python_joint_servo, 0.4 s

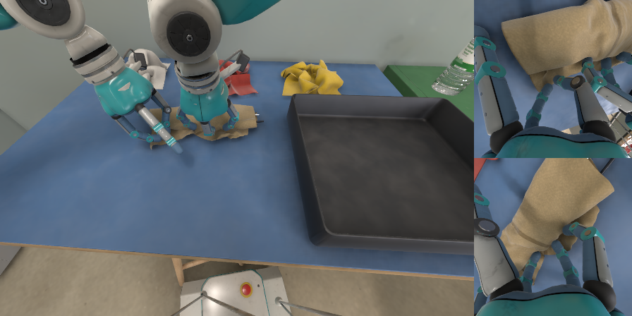R joints 82 13 -100 83 65 -66 -74, 446 -2 18, 28 -5 -96, -94 16 -28, 94, tips 0 -102 103, 29 0 124, 0 6 122, -40 0 123. L joints 61 38 -77 91 -100 62 5, 437 102 21, -5 -29 -96, 56 -80 22, 6, tips 0 10 123, 97 0 108, 0 -10 123, -96 0 108. Torso joints 490. Base. Head -9 52. Camera 151 -11 276, 61 -9 -79, -15 -99 0
right.servo_j([1.429, 0.235, -1.742, 1.445, 1.132, -1.151, -1.297])
right.gripper.move(0.094)
right.move_thumb(0.000, -0.102, 0.103)
right.move_index(0.029, 0.000, 0.124)
right.move_middle(0.000, 0.006, 0.122)
right.move_ring(-0.040, 0.000, 0.123)
left.servo_j([1.063, 0.671, -1.339, 1.582, -1.737, 1.084, 0.084])
left.gripper.move(0.006)
left.move_thumb(0.000, 0.010, 0.123)
left.move_index(0.097, 0.000, 0.108)
left.move_middle(0.000, -0.010, 0.123)
left.move_ring(-0.096, 0.000, 0.108)
torso.move(0.490)
base.move(0.000, 0.000, 0.000)
head.move(-0.150, 0.902)

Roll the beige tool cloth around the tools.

right.move_thumb(0.000, -0.101, 0.103)
right.move_index(0.028, 0.000, 0.123)
right.move_middle(0.000, 0.005, 0.122)
left.servo_j([1.082, 0.655, -1.353, 1.572, -1.760, 1.111, 0.148])
left.move_index(0.096, 0.000, 0.109)
